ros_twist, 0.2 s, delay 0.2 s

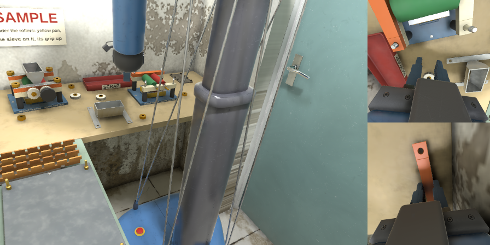R 364 -393 23, -1 0 -100, 0 -100 0, 21. L 431 84 102, 0 0 -100, -92 38 0, 29. Base. Camera -634 500 572, 70 -50 -51, -52 -85 12

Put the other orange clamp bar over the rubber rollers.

right_twist: {linear: {x: -0.001, y: 0.075, z: 0.155}, angular: {x: -0.01, y: 0.01, z: 0.34}}
right_gripper: {position: 0.000}
left_twist: {linear: {x: 0.000, y: 0.000, z: 0.000}, angular: {x: 0.00, y: 0.00, z: 0.00}}
left_gripper: {position: 0.029}
cmd_vel: {linear: {x: 0.000, y: 0.000}, angular: {z: 0.00}}
